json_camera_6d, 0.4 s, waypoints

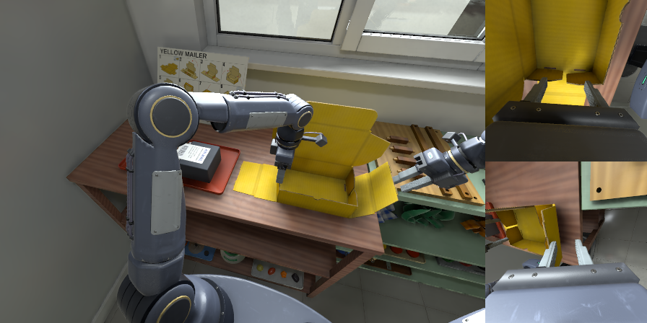R 453 65 586, -47 49 74, 84 49 21, 36. L 128 28 667, 0 67 74, -28 71 -64, 74. Base. Head 18 48. Camera 596, 0 -67 -74
{"right": {"position": [0.453, 0.065, 0.586], "rotation": [0.262, -0.718, 0.645, 0.844, 0.495, 0.208], "gripper": 0.036}, "left": {"position": [0.128, 0.028, 0.667], "rotation": [0.959, 0.206, -0.193, -0.282, 0.712, -0.643], "gripper": 0.074}, "base": [0.000, 0.000, 0.000], "head": [0.322, 0.836]}

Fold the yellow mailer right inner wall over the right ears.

{"right": {"position": [0.396, 0.053, 0.599], "rotation": [0.274, -0.727, 0.629, 0.819, 0.520, 0.244], "gripper": 0.036}, "left": {"position": [0.127, 0.034, 0.672], "rotation": [0.960, 0.207, -0.189, -0.280, 0.713, -0.643], "gripper": 0.074}, "base": [0.000, 0.000, 0.000], "head": [0.319, 0.836]}
